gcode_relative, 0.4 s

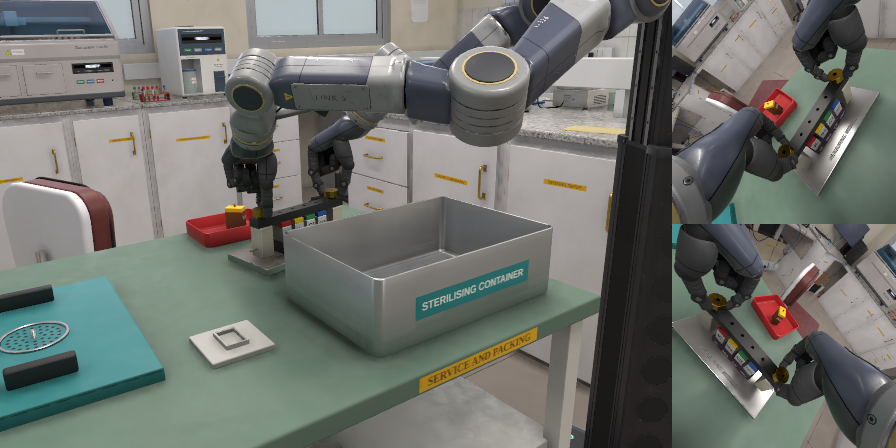R 504 67 97, 1 0 -100, 90 -44 1, 11, tips 11 28 124, 15 64 126, 7 45 63, -10 42 56, -22 42 51. L 611 176 96, -1 -1 -100, -31 95 -1, 8, tips 20 -30 124, 16 -61 125, 7 -45 63, -10 -43 55, -22 -42 50. Base. Camera 464 1079 347, 3 -95 -30, -100 -2 -3

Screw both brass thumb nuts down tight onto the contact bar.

T1 G91 G1 X1.0 Y0.2 Z-0.3 A-0.1 B-0.3 C0.2 S0.0
T1 M100 (thumb) 0.9 0.0 0.0
T2 G91 G1 X-2.9 Y-3.2 Z-1.0 A-0.6 B0.1 C-0.2 S0.0
